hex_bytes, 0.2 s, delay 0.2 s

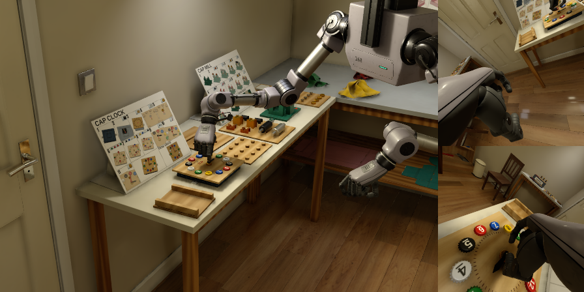R -36 973 1961, 2 100 -5, -24 -4 -97, 9, tips 15 29 108, 22 64 109, 5 43 74, -11 40 66, -27 38 60. L 437 864 1464, 0 100 0, 100 0 1, 28, tips 16 -17 109, 24 -76 110, 5 -43 74, -11 -40 66, -27 -38 59. Base. Camera 1037, 0 42 91, 100 0 0

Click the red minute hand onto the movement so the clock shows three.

7C07197138037D0B2FE45800800800800800800800800800800800800800800800800800800800800800B66800800800800800800800800800800800800800800800800800800
